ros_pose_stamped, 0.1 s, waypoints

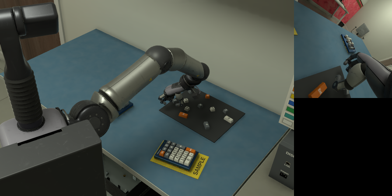R 260 -566 847, 2 3 -100, 62 78 3, 23, tips 14 15 90, 13 64 91, 5 36 62, -8 34 55. Base. Camera -682 65 1787, 68 -38 -62, -48 -88 1
pose: {position: {x: 0.2603, y: -0.5656, z: 0.8469}, orientation: {x: 0.331, y: 0.944, z: 0.015, w: 0.004}}
gripper: {position: 0.0229}
thumb: {thumb_x: 0.0135, thumb_y: 0.0146, thumb_z: 0.0905}
index: {index_x: 0.0134, index_y: 0.0640, index_z: 0.0913}
middle: {middle_x: 0.0055, middle_y: 0.0362, middle_z: 0.0619}
ring: {ring_x: -0.0080, ring_y: 0.0337, ring_z: 0.0553}
base: {forward: 0.0000, left: 0.0000, turn_left: 0.000}

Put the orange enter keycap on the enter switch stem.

pose: {position: {x: 0.2300, y: -0.6043, z: 0.8350}, orientation: {x: 0.444, y: 0.896, z: 0.001, w: 0.000}}
gripper: {position: 0.0227}
thumb: {thumb_x: 0.0135, thumb_y: 0.0148, thumb_z: 0.0904}
index: {index_x: 0.0132, index_y: 0.0645, index_z: 0.0909}
middle: {middle_x: 0.0055, middle_y: 0.0362, middle_z: 0.0620}
ring: {ring_x: -0.0081, ring_y: 0.0337, ring_z: 0.0554}
base: {forward: 0.0000, left: -0.0004, turn_left: 0.001}
